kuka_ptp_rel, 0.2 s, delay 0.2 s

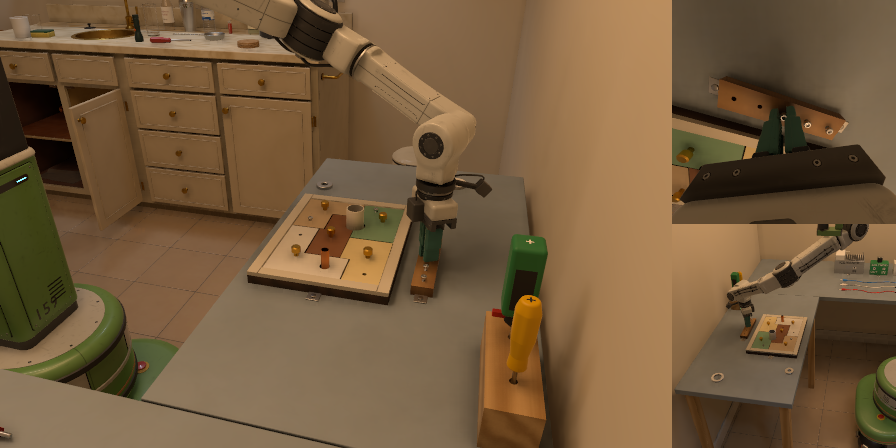R joints -42 67 107 57 -79 -64 130, 868 71 38, 0 0 -100, 50 -87 0, 10. Torso joints 548. Base. Camera 918 -781 560, -23 84 -48, 96 26 0

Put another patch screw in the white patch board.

PTP_REL {A1 -4.17, A2 3.33, A3 1.17, A4 9.40, A5 0.18, A6 -2.01, A7 -4.75}
GRIP(0.0)
SET_torso({t1 0.9})
